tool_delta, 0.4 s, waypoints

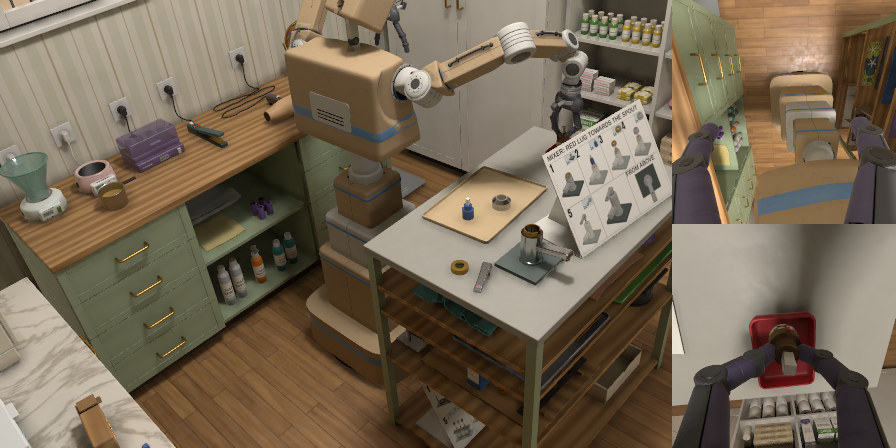R 587 1077 1855, -6 100 5, -61 -8 79, 16, tips 0 -14 144, 0 18 147. L 82 888 2316, 0 100 0, 69 0 -73, 126, tips 0 75 146, 0 -74 147. Base. Camera 2035, -8 58 81, 99 14 0

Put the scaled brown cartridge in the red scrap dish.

R465509500500499499485t500538474i500444450 L500500500500500500500 B500500500
